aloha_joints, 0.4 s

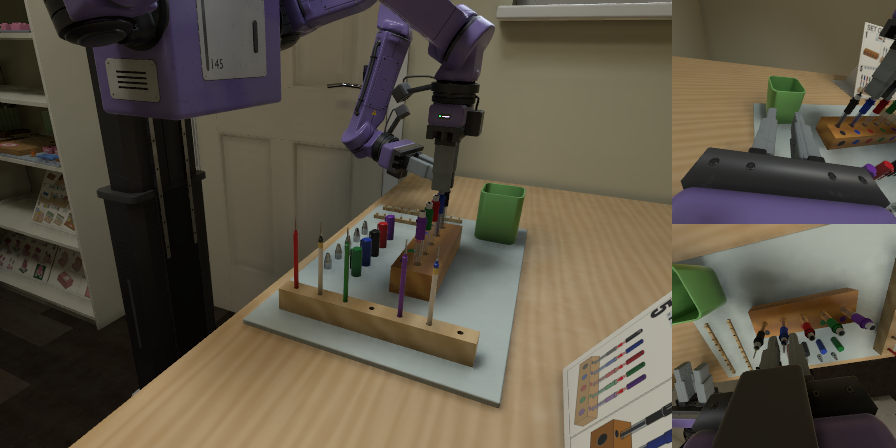R joints 110 11 57 81 -42 -79 84, 531 -24 145, 0 0 -100, -4 -100 0, 16. L joints 114 7 6 127 -52 106 134, 494 165 109, 93 -29 -21, -30 -95 0, 23. Torso joints 756. Base. Camera 630 -701 333, -36 86 -37, 92 39 2
[1.988, 0.125, 0.111, 2.223, -0.911, 1.851, 2.335, 0.24, 1.917, 0.188, 0.997, 1.412, -0.726, -1.379, 1.463, 0.16, 0.756, 0.000, 0.000, 0.000]

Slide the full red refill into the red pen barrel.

[1.992, 0.125, 0.113, 2.226, -0.909, 1.850, 2.334, 0.24, 2.027, 0.308, 1.023, 1.552, -0.681, -1.450, 1.497, 0.16, 0.755, 0.000, 0.000, 0.000]
